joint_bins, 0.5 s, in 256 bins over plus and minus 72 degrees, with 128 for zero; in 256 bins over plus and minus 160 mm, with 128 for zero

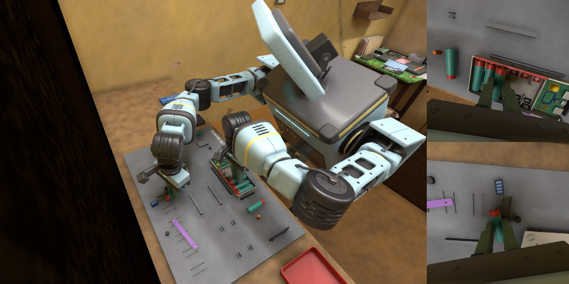R joints 126 5 -85 59 89 -95 36, 622 -20 848, 0 0 -100, 31 -95 0, 17. L joints 136 12 -94 109 -79 98 -83, 409 33 857, 0 23 -97, 2 -97 -23, 17. Torso joints 286. Base. Camera 754 408 1483, -39 -62 -68, -87 49 5

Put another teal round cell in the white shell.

128 128 128 128 128 128 128 0 128 128 128 128 128 128 128 74 128 128 128 128
